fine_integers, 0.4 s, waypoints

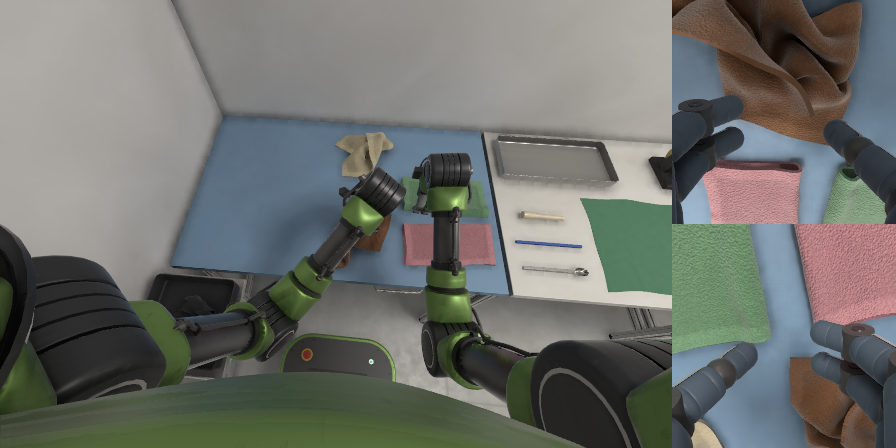R 546 -184 903, 0 0 -100, -100 7 0, 34, tips 0 -26 146, 12 25 146, -12 25 146. L 483 -48 903, 0 0 -100, 100 0 0, 51, tips 0 35 145, 12 -34 147, -12 -34 147. Base. Head 6 63. Camera 96 5 1602, 45 5 -89, 10 -99 0
54639,-18435,90272,21462,-22920,51,3390,0,-2609,14569,1151,2508,14622,-1152,2475,14638,48314,-4803,90304,22167,22236,-11,5138,0,3477,14547,1152,-3384,14681,-1152,-3358,14665,0,0,0,1009,10997

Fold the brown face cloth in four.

54625,-18312,90282,21463,-22921,47,3391,0,-2654,14494,1151,2520,14616,-1151,2526,14643,48342,-4623,85681,22166,22237,-11,5178,0,3504,14550,1152,-3405,14678,-1152,-3374,14660,1,6,2,1029,10995
